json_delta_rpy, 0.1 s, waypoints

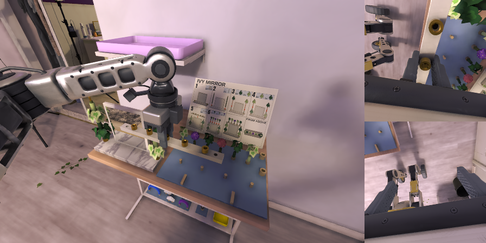R 387 -300 413, 0 0 -100, 0 -100 0, 110. L 411 191 224, 1 0 -100, 100 -7 1, 22. Base. Head 21 35. Camera 122 32 516, 77 29 -57, 36 -93 0

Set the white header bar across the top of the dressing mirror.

{"right": {"position": {"x": 0.5, "y": 0.5, "z": -0.1}}, "left": {"position": {"x": 17.1, "y": 64.8, "z": 35.1}, "rotation": {"roll": 0.1, "pitch": 0.2, "yaw": -1.6}, "grip": 0.15}, "base": {"forward": 0.2, "left": 0.0, "turn_left": 0.0}, "head": {"pan": -0.1, "tilt": 0.0}}
